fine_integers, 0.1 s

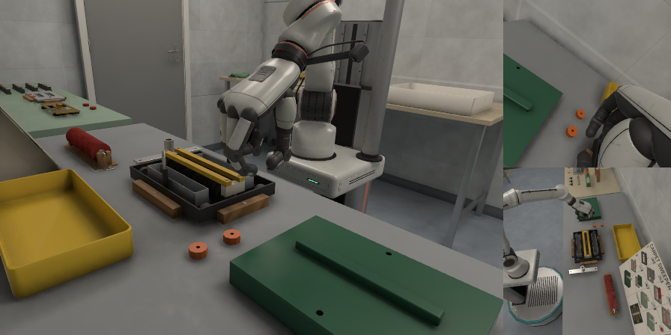R 623 299 927, 0 1 -100, 100 -2 0, 14, tips 24 40 155, 25 89 157, 9 61 105, -14 57 93, -30 55 85. Camera 1016 686 1145, -65 -67 -35, -73 68 4
62343,29944,92696,-22406,-21929,-29,1371,2391,4016,15493,2495,8895,15671,862,6139,10531,-1379,5714,9349,-3047,5506,8468

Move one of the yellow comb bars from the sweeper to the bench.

61797,27132,92985,-22432,-21924,60,1131,2471,4184,15498,2459,8657,15663,836,6159,10640,-1383,5723,9359,-3021,5504,8475
